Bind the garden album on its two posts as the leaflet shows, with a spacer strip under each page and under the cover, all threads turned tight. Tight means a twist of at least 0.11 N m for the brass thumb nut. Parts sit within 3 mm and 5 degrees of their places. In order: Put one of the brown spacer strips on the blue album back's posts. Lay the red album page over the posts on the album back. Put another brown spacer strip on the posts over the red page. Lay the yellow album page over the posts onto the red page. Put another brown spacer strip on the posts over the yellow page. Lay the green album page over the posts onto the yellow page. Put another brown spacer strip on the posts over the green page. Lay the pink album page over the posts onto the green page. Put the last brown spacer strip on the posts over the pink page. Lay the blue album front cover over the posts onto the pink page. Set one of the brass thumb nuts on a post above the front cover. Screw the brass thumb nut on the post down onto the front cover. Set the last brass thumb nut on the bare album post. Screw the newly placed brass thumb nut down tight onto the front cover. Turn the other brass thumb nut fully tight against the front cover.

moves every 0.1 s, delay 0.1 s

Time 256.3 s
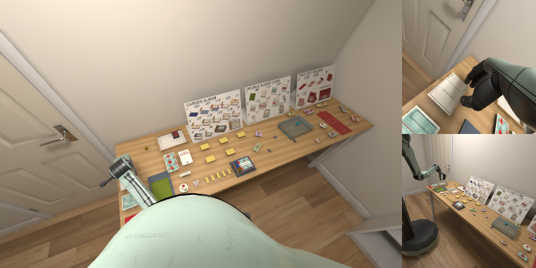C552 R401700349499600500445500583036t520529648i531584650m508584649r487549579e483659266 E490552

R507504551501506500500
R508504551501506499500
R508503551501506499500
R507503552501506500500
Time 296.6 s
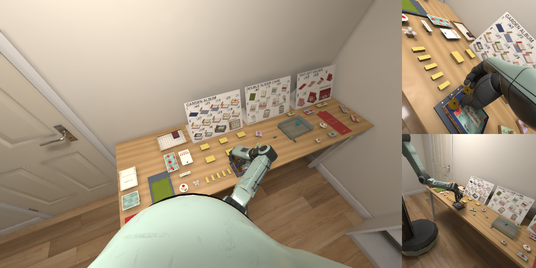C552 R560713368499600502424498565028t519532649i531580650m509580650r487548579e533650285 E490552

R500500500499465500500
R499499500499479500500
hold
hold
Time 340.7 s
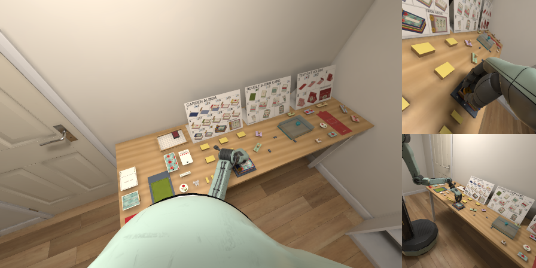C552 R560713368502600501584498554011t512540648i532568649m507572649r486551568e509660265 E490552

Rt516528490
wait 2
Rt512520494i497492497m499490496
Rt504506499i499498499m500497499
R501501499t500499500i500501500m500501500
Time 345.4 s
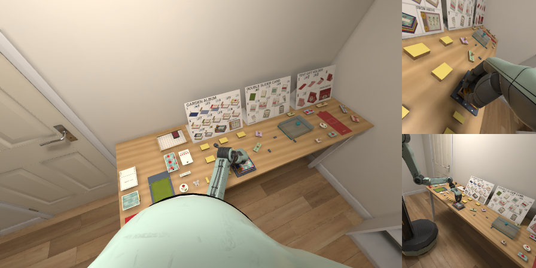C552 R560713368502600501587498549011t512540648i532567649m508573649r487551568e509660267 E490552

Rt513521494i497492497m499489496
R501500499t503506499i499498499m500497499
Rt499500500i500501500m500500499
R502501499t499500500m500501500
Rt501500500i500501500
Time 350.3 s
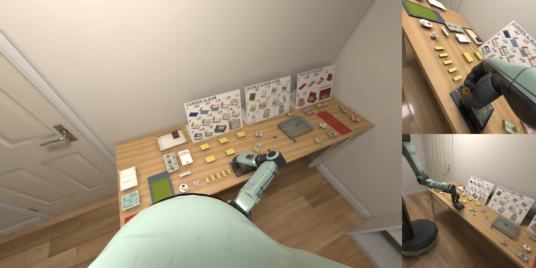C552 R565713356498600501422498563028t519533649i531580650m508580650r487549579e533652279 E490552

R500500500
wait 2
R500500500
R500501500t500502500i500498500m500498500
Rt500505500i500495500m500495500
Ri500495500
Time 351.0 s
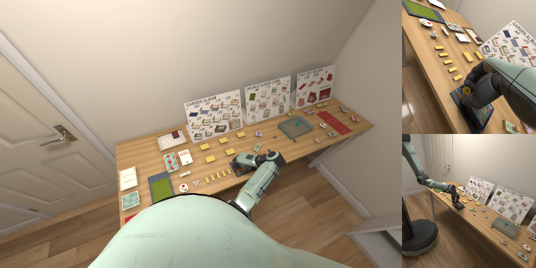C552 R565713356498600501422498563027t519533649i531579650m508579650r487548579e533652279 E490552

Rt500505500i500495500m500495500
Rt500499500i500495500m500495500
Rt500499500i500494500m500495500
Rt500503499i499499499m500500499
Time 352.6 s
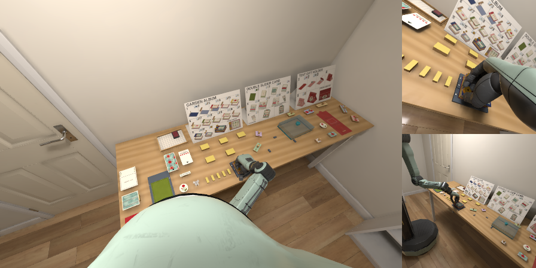C552 R565713356499600501483498599012t517540648i531571650m508572649r487550569e518660264 E490552

hold
Rm500488495r500501499
Rt504520494i498490497m500492497
Rt501506498i499497499m500498499
Rt500499500i500501500m500500499r500499501
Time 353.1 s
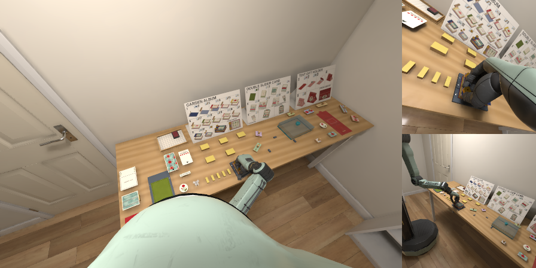C552 R565713356499600502485498599013t519539648i531571650m507571649r487551568e517660263 E490552

Rm500501500
Ri500501500
Rt500500499i500502500m500501500
Rt500498500i500504500m500504500
Rt501495500i499508500m500507500r500499503
Rt501495500i499509500m501506500r500499506
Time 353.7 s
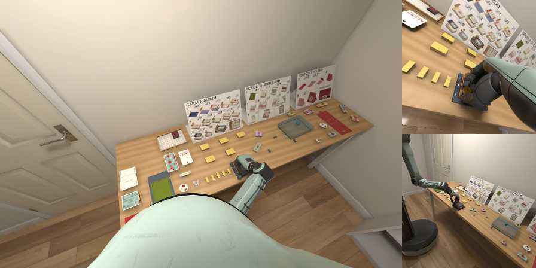C552 R565713356500600502485498599018t518536648i531574649m507574649r487550569e517660263 E490552

Rt501497500i499508500r500498507
R499500500500496500500r500499507
R499499500500482500500i500503501
R500499500500468500500i500500501m500500501r500500503
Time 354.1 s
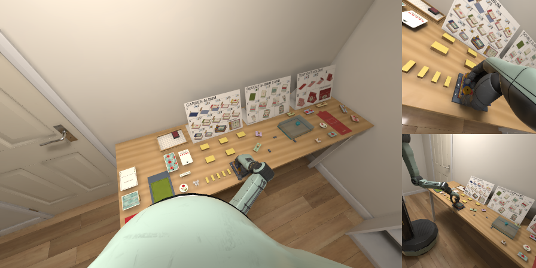C552 R565713356500600502482498598030t519532648i530583649m508580649r487548576e517660263 E490552

R501499500500461500500t500501500i500497500
R501500501500459501500i500496500r500500501
R500501500499466501500t500502500m500498500
R499500500499482501500t500504500i501495500m500496500
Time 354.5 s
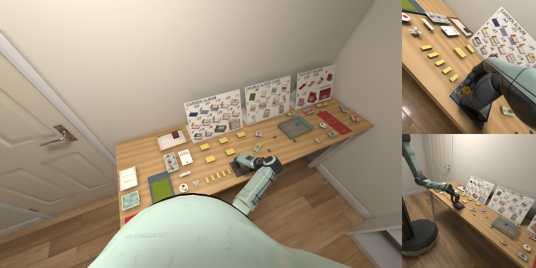C552 R565713356499600502433498575028t519532648i530581650m508578650r487548579e529655275 E490552

Ri500495500
Rt500503500i500495500m500495500
Rt500503500i500495500m500495500
Rt500503500i500494500m500495500
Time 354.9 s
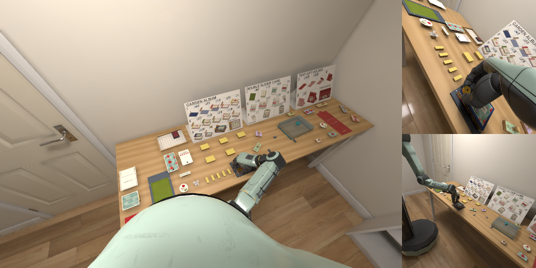C552 R565713356498600501422498563019t519536648i531576650m508574650r487548579e533652279 E490552

Ri500498499m500499499
Rt501513496i499494497m500495497r500500498
Rt503524492i498489496m500490495r500500496
Ri498489496
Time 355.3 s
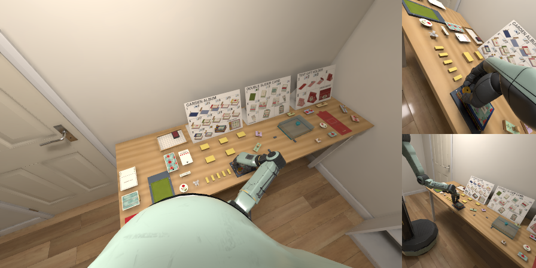C552 R565713356498600501423498563015t519538648i531573650m508571649r487548578e533652279 E490552

R500500500500506500500t503522492i498488496m499489495r500500496
R500500500500520500500t502522492r500500497
R499501500500530499500t503524492i498487496m499488495r500500497
R499501500500532499500t505526490i497486495m500487494r500501497
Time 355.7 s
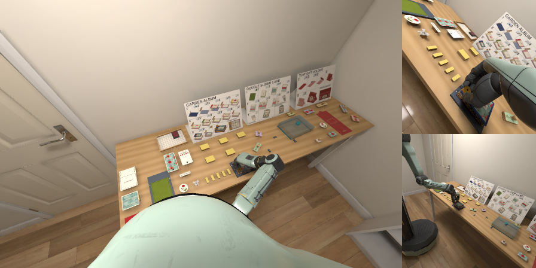C552 R565713356498600501437498577013t517539648i531572649m508571649r487548573e530654275 E490552

R500501500501532500500t508526490i497487496r500501497
R501501500501531500500i497489496m499485493r500501497
R500500500500525500500t511526491i497488496r500501497
R499500500500512499500i497486495m499489495
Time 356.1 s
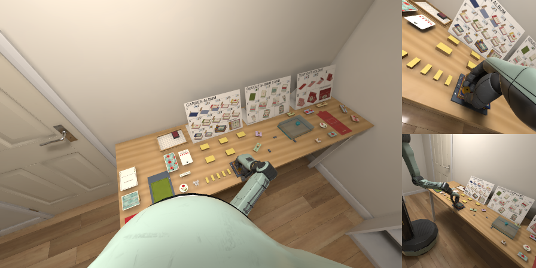C552 R565713356499600502478498598011t515540647i532572650m508569648r487550570e519659265 E490552

R498501500500503499500
Rt509526490m500492496r500502499
hold
Rt505515495i498492497m500496498r500501500
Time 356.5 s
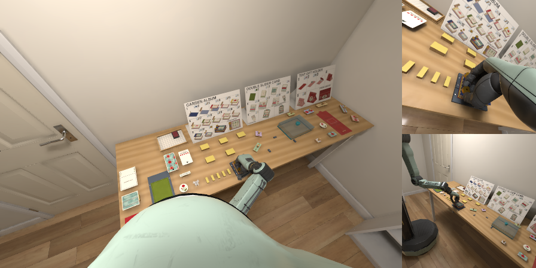C552 R565713356500600502485498599011t517540648i532572650m508567648r487551568e517660263 E490552

Rt500501500i500499500m500499500r500499501
Rt500499500i500501500m499500500r500498501
Rm500501500
Rt500500499i500501500
Ri500502500m500502500
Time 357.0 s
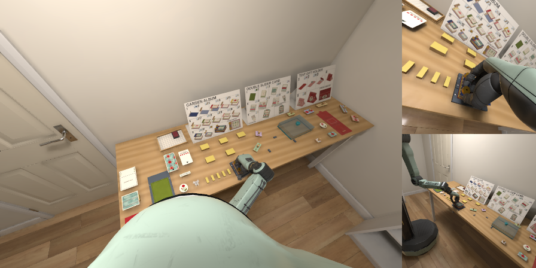C552 R565713356500600502485498599015t516537648i532574650m507568648r487550569e517660263 E490552

Rt500497500i500505500m500505500
Rt502494501i499507500m500511501r500499505
Rt503494501i499507500m501512501r500499507
Rt503497501i499506500m501508501r500499507
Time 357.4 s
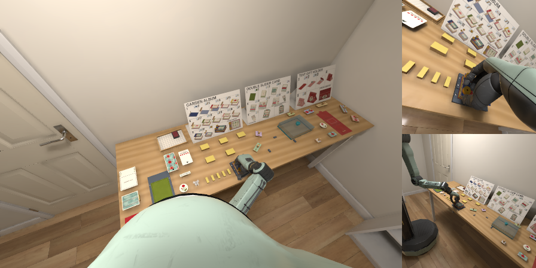C552 R565713356500600502485498599025t517533648i531578650m507576649r487549571e517660263 E490552

R501500500500493500500t501501500i499504500m501502500r500499506
R501499500500477500500m500499500
R501499500500466500500i500500501m500498500r500500503
R501499501500461500500i500497500
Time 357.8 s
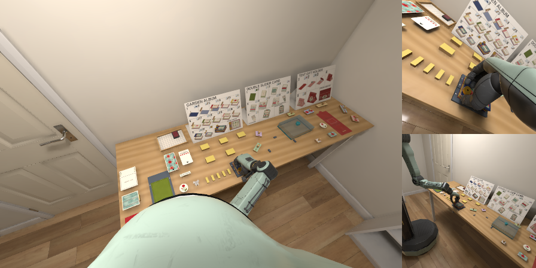C552 R565713356500600502462498593030t519532648i530583650m508581649r487548579e520659266 E490552

R501500501499458500500t500499500i501500500m500500501
R500500500499470501500t500503501i500498500m500498501
R499500500500488501500i500496500m500497501
Rt500504500m500495500
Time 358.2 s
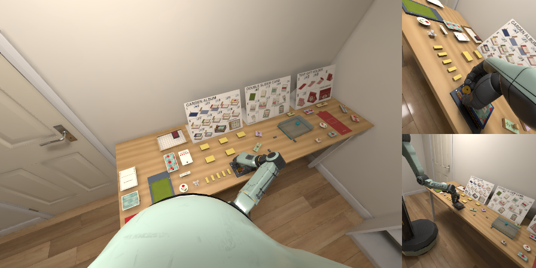C552 R565713356498600501423498564027t519533649i531581650m508578650r487548580e532653278 E490552

Rt500506500i500495500m500494500
R500500500499500500500t500506500i500495500m500495500
Rt501500500i500495500m500500499
Rt500499499i500495500m500500499
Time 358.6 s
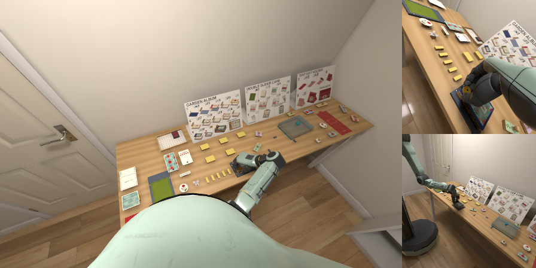C552 R565713356499600501423498563018t519537650i531575650m508574651r487548580e533652279 E490552

Rt501510497i500497499m500495498
Rt501521494i499494497m499490497r500500497
Rt501521494i499494497r500500496
R500500500500510500500t502522493i498492497m499490496
R499500500500524500500t502522493i498490497m500489496r500500497
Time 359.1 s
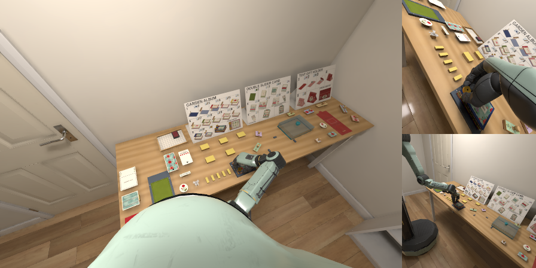C552 R565713356499600501423498563015t520539649i531574649m507573650r487548577e533652279 E490552

R498500500500531500500t502523493i498489497m500490496r500500497
R499500500501532500500t504526491i498488496m500489495r500500497
R500501501501531499500t507529489i498488496m500487494r500501497
R501501501500530499500t510529489m500485493r500501497
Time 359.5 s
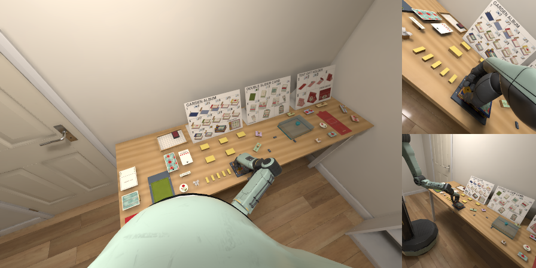C551 R565713356499600501455498589012t514540648i531571649m508572650r487548573e524658269 E490552

R501500501500521500500t512529489r500501497
R502500501500509500500t514529489r500501497
hold
Rt517529489r500501498
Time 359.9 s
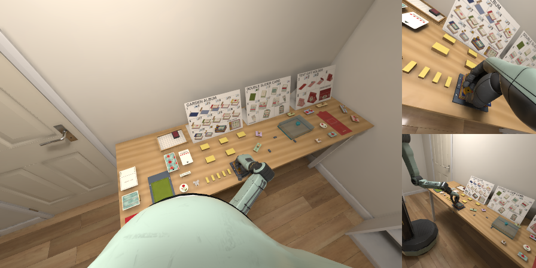C552 R565713356499600502484498599012t511541648i532570649m509573650r487550569e517660263 E490552

Rt515527491i497491497m498485494r500501499
Rt507512497i498496498m499493497
R500501500500501500500t498500499i500498499m500501500r500499501
R498501500t496499499i500498499m501505501r500499501
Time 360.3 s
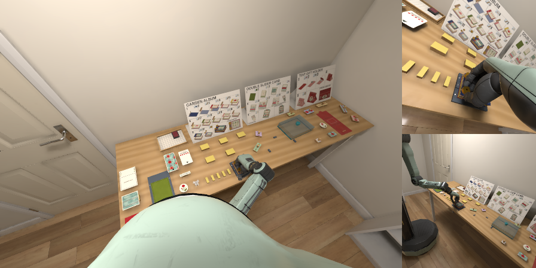C552 R565713356499600502484498599011t515541648i531573650m509569649r487551568e517660263 E490552

Rt497499500i500498500m501504501
Rt499500500i500499500m500502501
Rt500499500i500501500m500503500
Rt502494500i500506500m500507500r500500502
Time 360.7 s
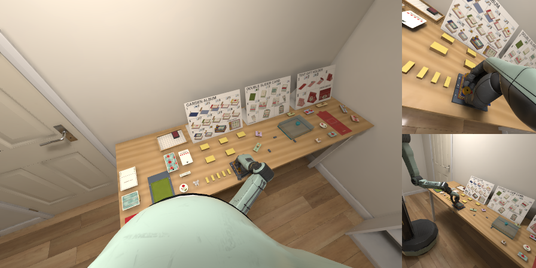C552 R565713356500600502485498599016t511538648i532573650m509574650r487550569e517660263 E490552

Rt506492500i500509500m500509500r500499506
Rt506495501i499509500m499508500r500499507
R500500500500499500500t505499500i498507500r500499507
R500500500500488500500t503501500i498504500m498502500r500499505
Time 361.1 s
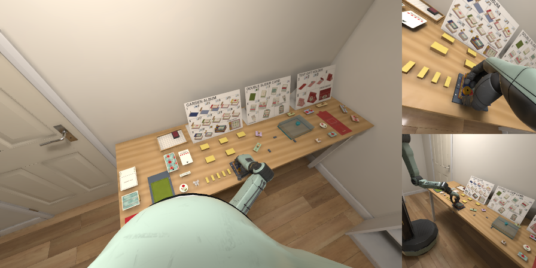C552 R565713356499600502485498599032t516531648i531582649m509583649r487549575e517660263 E490552

R501499500500473500500t502501500i499500500m499499500
R501499501499464500500i500498501m500497501r500500502
R501499501499459500500i501496500m501496500
R500500500500460501500i501501500m501500500
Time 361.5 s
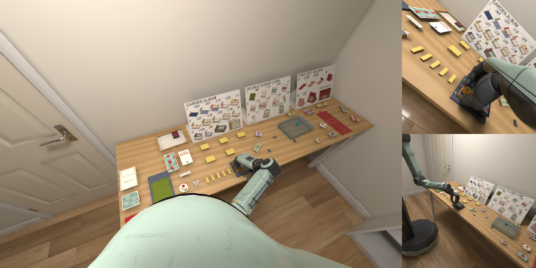C552 R565713356500600501445499583030t519532648i530583650m508580649r487548579e524657270 E490552

R499501500500476501500t501504500i500498500m500499500
R499500501500492500500i500496500m500496500
Ri500496500
Rt500503500i500495500m500496500
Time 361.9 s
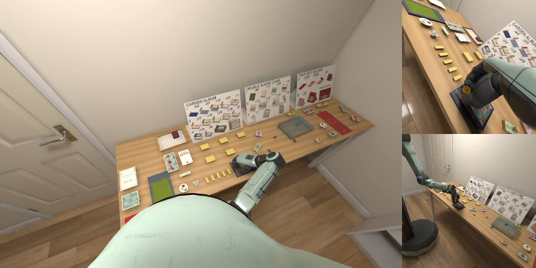C552 R565713356499600502422498563024t519535648i531579650m508577649r487548580e533653278 E490552

Rt500498500i500496500m500496500
Rt500498500i500495500
Ri500495500m500501500
Ri500495500
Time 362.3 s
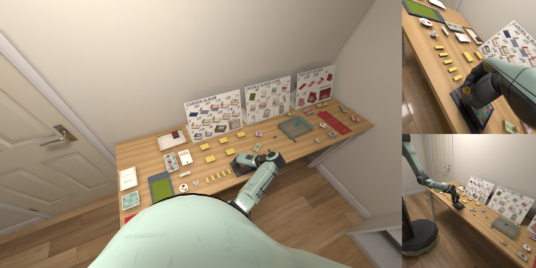C552 R565713356499600501422498563020t519534648i531574650m508573650r487548580e533652278 E490552

Rt500501500i500499500m500500501
Rt501510498i499497499m500495499r500500498
Rt502514497i499495498m500493498r500500496
R500500500500502500500
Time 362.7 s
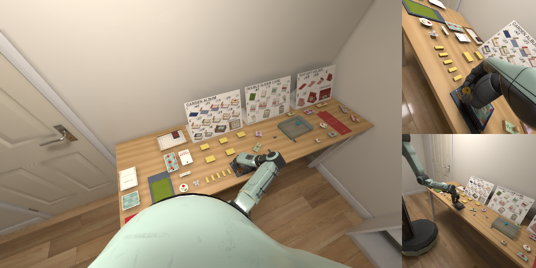C552 R565713356499600501422498563017t519536648i531572650m508573650r487549578e533652279 E490552

R500500500500514500500t501514496i499493497m499494497r500500496
R500500500500527500500t501516495i498491497m499493497r500500497
R499500499500532500500t502519494i498490496m499492496r500500497
R500500500500532500500t504521493i498489496m500491496r500501497
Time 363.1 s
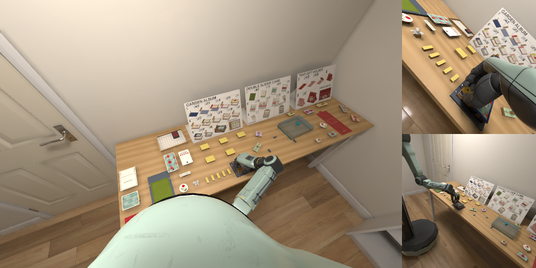C552 R565713356499600501443498582014t517538648i531571649m508571649r487549574e528655274 E490552

R501500501500531499500t507522493i498489496m500489496r500501497
R501500501500528499500t509523492m500488495r500501497
R501500501501517499500t511524491i497490496r500501497
Rt513524492m499487494
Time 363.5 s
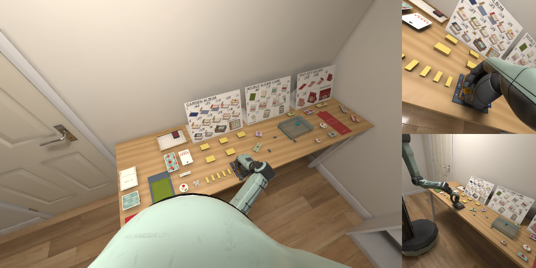C552 R565713356499600501482499598012t512539647i531569649m508572649r487550570e518660264 E490552

R503501500500502500500t514524492r500501498
hold
Rt515525492r500501499
Rt512519495i498493498m499490496
Rt504506499i499497499m500496499
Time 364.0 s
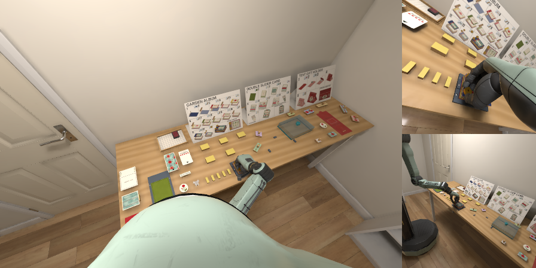C552 R565713356499600502485498599012t512539647i531569649m508573649r487551567e517660263 E490552

Rt500499500i500500499m501500500r500499501
Ri500500499m500501500
R500500500t500499500
Ri499500500m500502500
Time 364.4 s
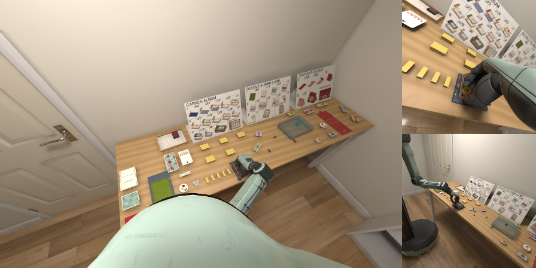C552 R565713356500600502485498599016t512537647i532572649m508573649r487550568e517660262 E490552

Rt500498500i500502500m500503500
Rt502495500i500506500m500505500r500499503
Rt505495500i500507500r500499506
Rt506498501i499505501m500503500r500499507
Rr500499507
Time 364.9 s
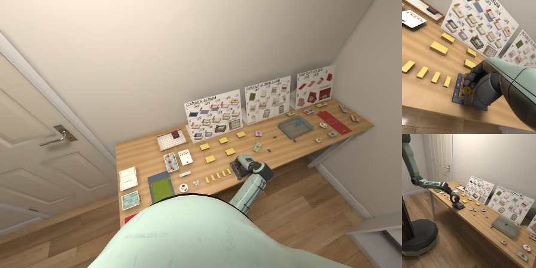C552 R565713356500600502485498599026t514533648i531577649m508578649r487549571e517660263 E490552

Rr500499505
Rt501500500r500500504
Rt501500500r500500502
Ri500501500
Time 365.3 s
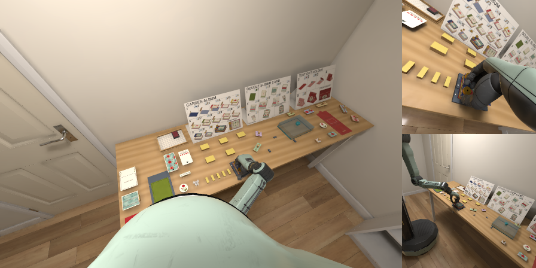C552 R565713356500600502485498599027t518533648i530579650m508579649r487549579e517660263 E490552

R500499500
R500493500
R500484501
R504474502500499500500
R510468505500497500500t500497500i500502500m500503500
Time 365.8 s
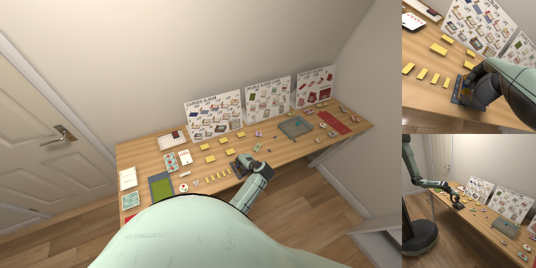C552 R565710356500600502485498599028t519533648i530580650m508579649r487548579e517660263 E490552

R523471513499494500500t500494500i500506500m500506500
R536477520499492500500t500491500i500509500m500509500
R542479524499491500500t501490500i500510500m500511500
R541480524499491500500t501489500i500511500m500511500
